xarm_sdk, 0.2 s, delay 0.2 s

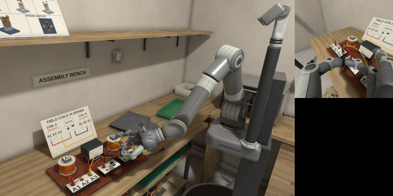R 441 575 160, 71 56 -42, 62 -79 -1, 4, tips 0 -15 159, 30 94 176, 0 12 161, -30 94 176. Base. Camera -45 1245 743, 45 -82 -36, -87 -50 5
arm.set_servo_cartesian([440.8, 575.5, 160.4, -178.1, -65.1, 36.2])
arm.set_gripper_position(20)
arm.move_thumb(0.0, -14.8, 158.8)
arm.move_index(30.3, 94.1, 176.4)
arm.move_middle(0.0, 12.1, 161.1)
arm.move_ring(-30.3, 94.3, 176.4)
base.move(0.0, 0.0, 0.0)

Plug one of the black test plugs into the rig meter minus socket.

arm.set_servo_cartesian([446.4, 575.4, 116.3, -177.9, -68.7, 31.2])
arm.set_gripper_position(0)
arm.move_thumb(0.0, -0.8, 149.8)
arm.move_index(30.3, 93.1, 176.4)
arm.move_middle(0.0, -8.9, 147.1)
arm.move_ring(-30.3, 93.3, 176.4)
